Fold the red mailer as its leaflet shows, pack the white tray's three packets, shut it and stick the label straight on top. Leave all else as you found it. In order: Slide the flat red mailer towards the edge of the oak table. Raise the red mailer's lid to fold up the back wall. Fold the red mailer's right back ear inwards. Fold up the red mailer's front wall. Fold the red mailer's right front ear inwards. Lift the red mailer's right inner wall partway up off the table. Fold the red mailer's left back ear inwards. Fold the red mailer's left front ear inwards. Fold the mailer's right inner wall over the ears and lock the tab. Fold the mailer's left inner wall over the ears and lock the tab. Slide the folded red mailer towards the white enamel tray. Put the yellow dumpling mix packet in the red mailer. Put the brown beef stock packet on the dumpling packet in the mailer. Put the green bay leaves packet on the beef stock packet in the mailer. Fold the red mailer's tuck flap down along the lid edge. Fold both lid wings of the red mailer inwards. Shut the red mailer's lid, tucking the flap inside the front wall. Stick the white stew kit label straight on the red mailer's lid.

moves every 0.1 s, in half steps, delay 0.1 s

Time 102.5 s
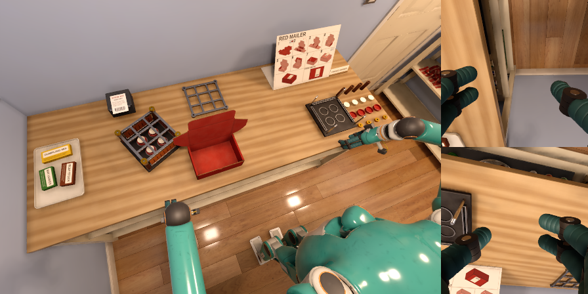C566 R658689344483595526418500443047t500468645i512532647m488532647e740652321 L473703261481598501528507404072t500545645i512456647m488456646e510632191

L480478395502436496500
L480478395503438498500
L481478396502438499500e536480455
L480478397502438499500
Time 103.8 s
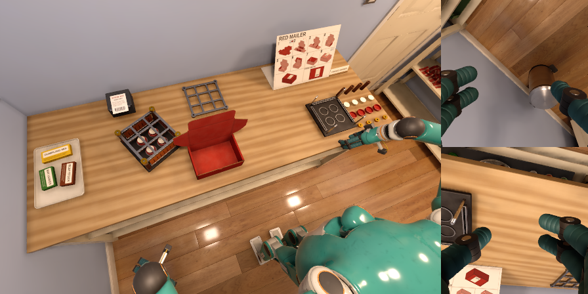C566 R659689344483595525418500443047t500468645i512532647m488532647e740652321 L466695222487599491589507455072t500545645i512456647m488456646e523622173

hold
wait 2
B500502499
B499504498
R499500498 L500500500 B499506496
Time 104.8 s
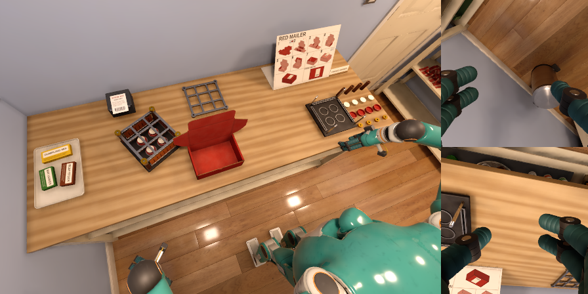C566 R657689341483595526416500445047t500468645i512532647m488532647e738652316 L461695224487599491588507453072t500545645i512456647m488456646e518622174

B497517489
B497519487
B497520486
B496522485
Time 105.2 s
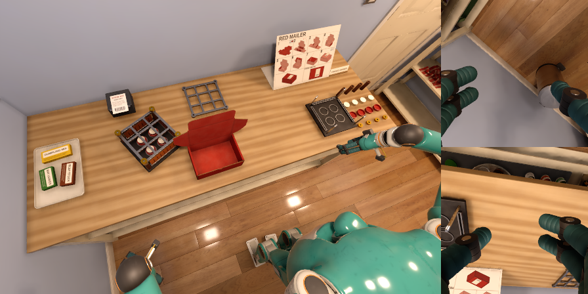C566 R654689336484595527414500448047t500468645i512532647m488532647e734652308 L454695227487599491586507449072t500545645i512456647m488456646e509622175

B496524484
B496526483
B495528482
B495529481
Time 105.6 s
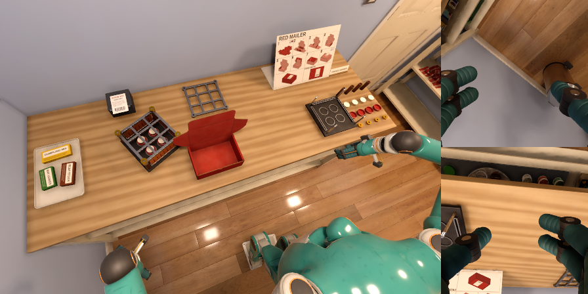C566 R650689331485595527412500452047t500468645i512532647m488532647e730652301 L445695231486599492584507446072t500545645i512456647m488456646e499622176

B495531479
B495532478
B495533478
B495534477
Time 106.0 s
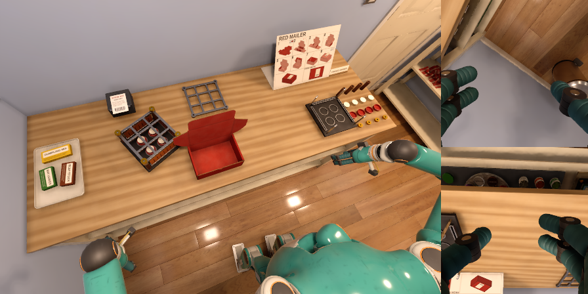C566 R645689324487595528409500458047t500468645i512532647m488532647e722652288 L434695237486599493580507440072t500545645i512456647m488456646e484622178

B495536476
B494537476
B494537476
B494538475
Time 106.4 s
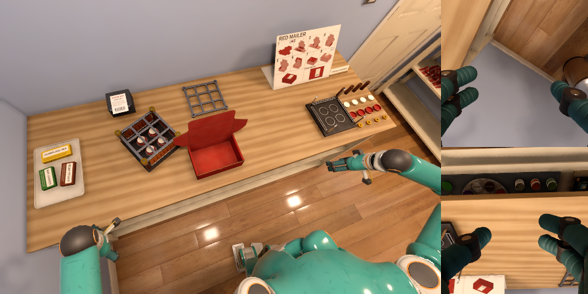C566 R636689315490595529406500466047t500468645i512532647m488532647e710652272 L419695246485599494575507434072t500545645i512456647m488456646e462622184

B494539474
B494539474
B494539473
B494540473
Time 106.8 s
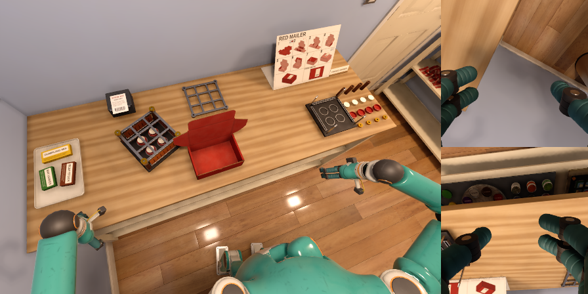C566 R629689308492595530404500472047t500468645i512532647m488532647e701652261 L407695255485599495570507429072t500545645i512456647m488456646e449622189

L500500500 B494540474
B494540474
B494540473
B494539473
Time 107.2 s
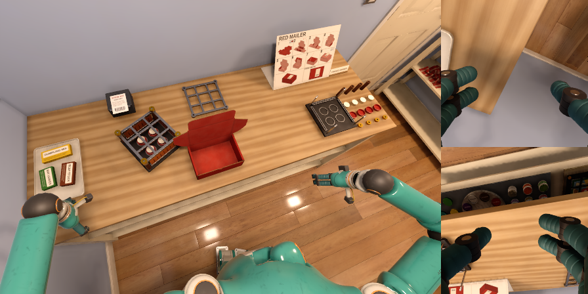C566 R618689300494595530402500482047t500468645i512532647m488532647e684652245 L393695267484599497563507422072t500545645i512456647m488456646e426622199

B494539474
B494538475
B494538475
B495537475
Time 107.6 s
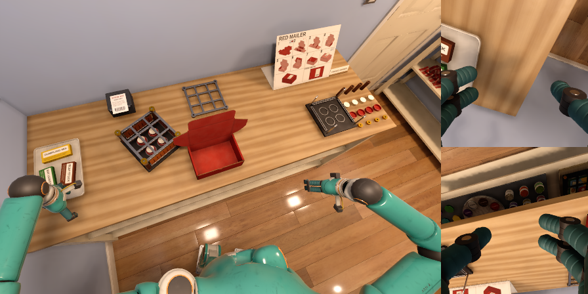C566 R610689294497595531401500488047t500468645i512532647m488532647e673652236 L383695277484599498557507418072t500545645i512456647m488456646e413622206

B495536476
B494535477
B494534477
B495533478
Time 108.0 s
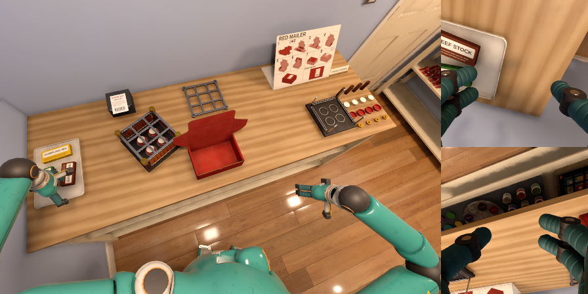C566 R601689289499595531400500496047t500468645i512532647m488532647e660652227 L373695289484599499551507414072t500545645i512456647m488456646e397622216

B495532479
B495530480
B496528481
B496527482
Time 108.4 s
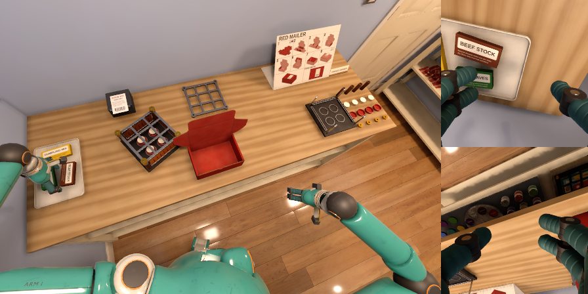C566 R592689285501595531400500502047t500468645i512532647m488532647e647652219 L365695300484599500545507411072t500545645i512456647m488456646e384622225

B496526483
B496524484
B496522486
B497519487
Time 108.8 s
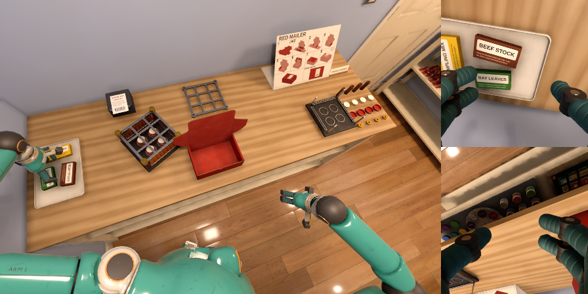C566 R585689282503595531400500507047t500468645i512532647m488532647e636652213 L359695309484599501541507409072t500545645i512456647m488456646e375622234

B497517488
B497516489
B498514491
B498512492
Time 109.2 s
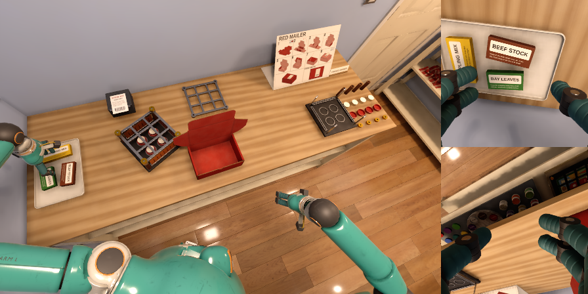C566 R581689280504595531401500511047t500468645i512532647m488532647e628652210 L356695315484599501537507408072t500545645i512456647m488456646e368622240

B498509494
B499507495
B500505497
B500503498
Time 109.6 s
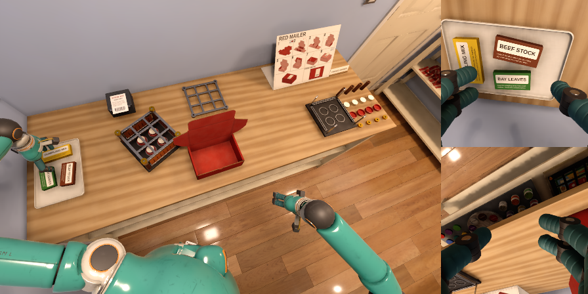C566 R578689280504595531401500513047t500468645i512532647m488532647e624652208 L354695319484599502536507407072t500545645i512456647m488456646e364622244

hold
hold
hold
hold
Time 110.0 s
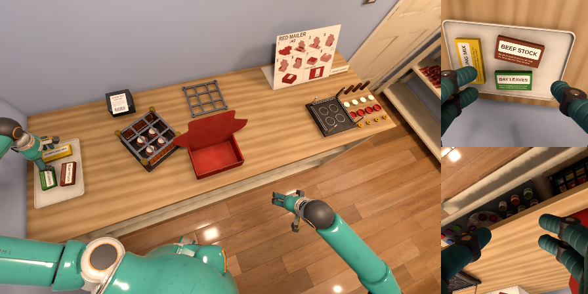C566 R578689280504595531401500513047t500468645i512532647m488532647e624652208 L354695319484599502536507407072t500545645i512456647m488456646e364622244

hold
L463522531
L427544559
L415558570
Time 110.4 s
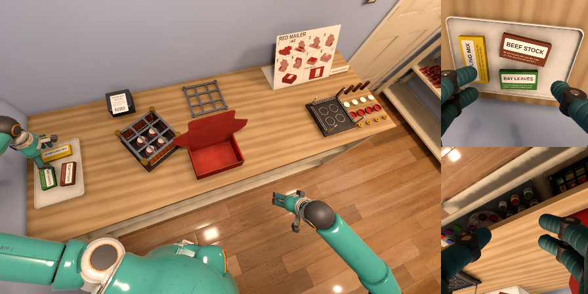C566 R578689279504595531401500513047t500468645i512532647m488532647e624652208 L346699325484599501536507407072t500545645i512456647m488456646e364626251

L420564566500500500500
L433570554
L449576542
L460584533
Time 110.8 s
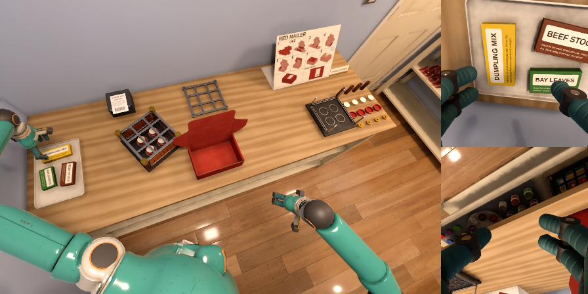C566 R578689280504595531401500513047t500468645i512532647m488532647e624652208 L331715337485599501536506407072t500545645i512456647m488456646e366637269

L468582527
L481552515
L494516505
hold
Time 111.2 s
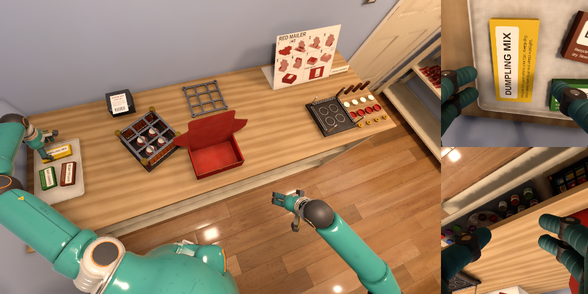C566 R578689280504595531401500513047t500468645i512532647m488532647e624652208 L327726341485599501536507407072t500545645i512456647m488456646e368645276

hold
hold
hold
L501500502
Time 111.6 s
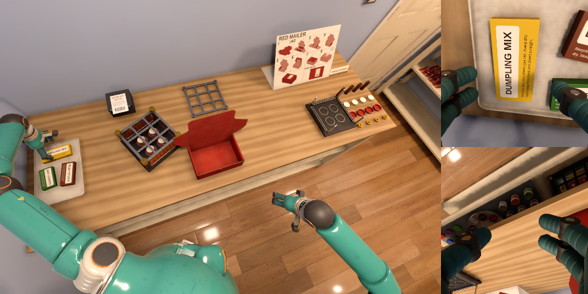C566 R578689280504595531401500513047t500468645i512532647m488532647e624652208 L327726341484599501536507407072t500545645i512456647m488456646e368645276

hold
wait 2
L497528502500496500500
L495554506500494500500
L496560505
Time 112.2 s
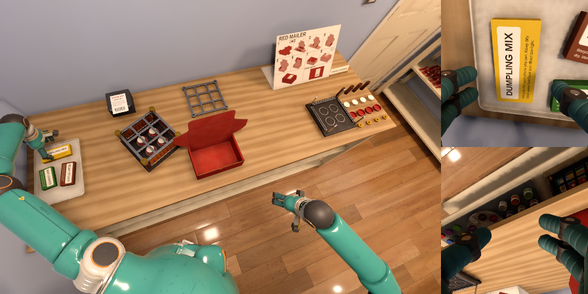C566 R578689280504595531401500513047t500468645i512532647m488532647e624652208 L327728341484599501537507407072t500545645i512456647m488456646e368646277

L497550502t500495500i500504500m500504500
L499532498i500505500m500505500
L500516500t500495500i500505500m500505500
L500506500t500495500i500505500m500505500
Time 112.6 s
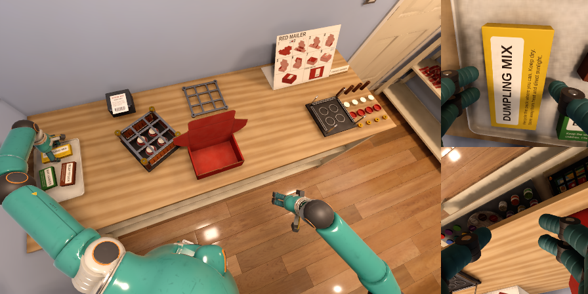C566 R578689280504595531401500513047t500468645i512532647m488532647e624652208 L326740342484599501538507408065t500541645i512459647m488459646e369654280

Lt500496500i500505500m500505500
Lt500498500i500502500m500502500
Lt500494500i500505500m500505500
Lt500490499i500507499m500507499
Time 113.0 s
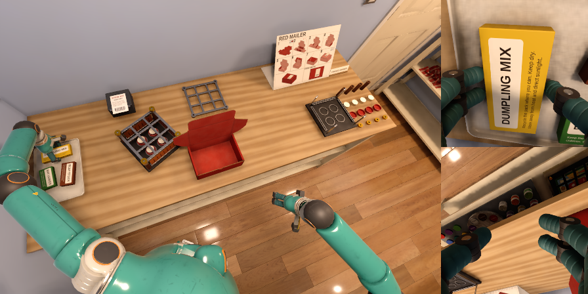C566 R578689280504595531401500513047t500468645i512532647m488532647e624652208 L326740342484599501538507408056t500537645i512463647m488464647e369654280

Lt500490498i500508499m500508499
Lt500489498i500509499m500509499
hold
L502482499
L504450499
